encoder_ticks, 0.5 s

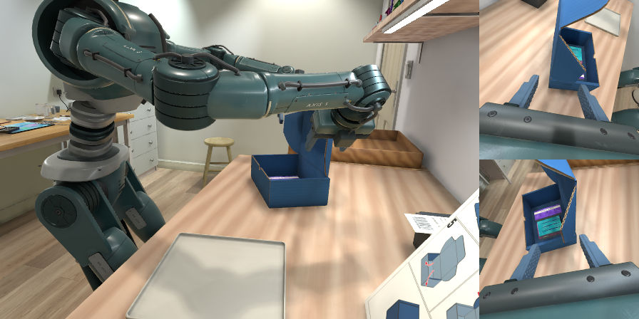R joints 68 44 -66 70 120 -78 -75, 545 -179 177, -5 76 -65, 100 6 -1, 69. L joints 86 51 -98 78 141 -61 -79, 534 176 177, 2 -77 -64, -100 -4 2, 68. Torso joints 411. Base. Camera 333 -884 345, 2 96 -28, 100 -2 2
2825,2551,1294,2845,3416,1163,1191,69,3028,2623,932,2936,3647,1358,1155,68,411,0,0,2048

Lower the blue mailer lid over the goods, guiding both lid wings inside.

2901,2360,1297,2505,3393,1033,1038,69,3036,2625,928,2974,3621,1430,1231,68,411,0,0,2048
